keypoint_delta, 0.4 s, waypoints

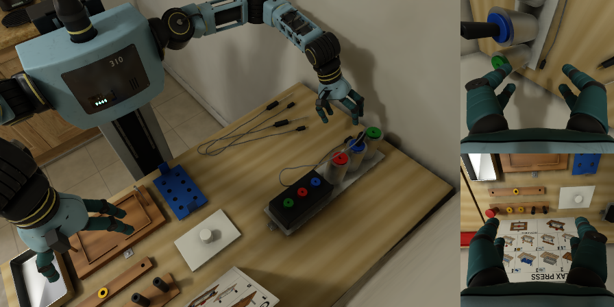R -282 460 165, 0 100 0, 82 0 57, 112, tips 19 -66 131, 19 66 131, -19 66 131, -19 -66 131. L 277 653 594, 37 90 -22, -73 43 53, 75, tips 18 46 131, 19 -46 131, -19 -46 131, -19 46 131. Base. Camera 776, -7 81 59, 100 9 0

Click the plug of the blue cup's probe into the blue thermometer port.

R500500500500500500500500500 L513527468495467635471549573t500500500i500500500m500500500r500501500 B500500500
